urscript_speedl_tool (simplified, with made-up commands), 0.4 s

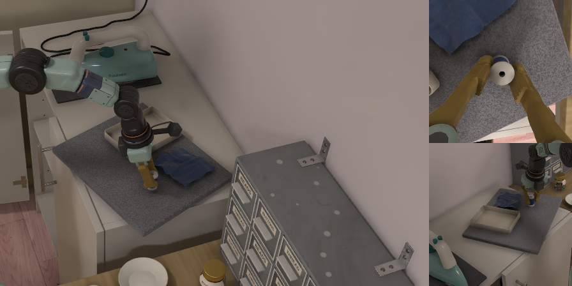R -20 1182 1138, 26 97 0, 3 0 -100, 20. Camera 1233, 7 68 73, 99 -11 0

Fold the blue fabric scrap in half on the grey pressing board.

speedl(in_tool([0.002, -0.001, -0.026, 0.00, 0.00, 0.00]), a=5)
rq_move(218)
